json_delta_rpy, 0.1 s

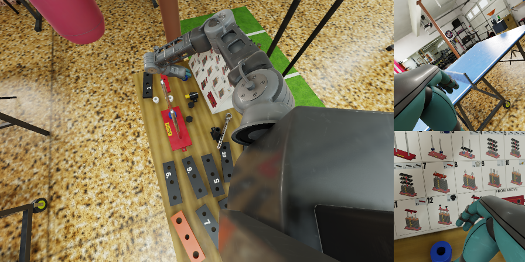R 309 -687 78, -5 -50 -87, -100 10 0, 65, tips 15 7 125, 24 87 126, 6 87 125, -10 40 66. L 499 341 366, 39 -1 -92, -92 0 -39, 96, tips 15 12 123, 21 -106 124, 4 -106 125, -13 -107 122. Base. Head -85 68. Camera 165 -57 752, 3 -37 -93, -100 -9 0

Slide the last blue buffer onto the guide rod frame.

{"right": {"position": {"x": -0.8, "y": -3.1, "z": -5.6}, "grip": 0.66, "thumb": {"thumb_x": -0.1, "thumb_y": 1.7, "thumb_z": 0.0}, "middle": {"middle_x": 0.0, "middle_y": -1.2, "middle_z": 0.0}}}
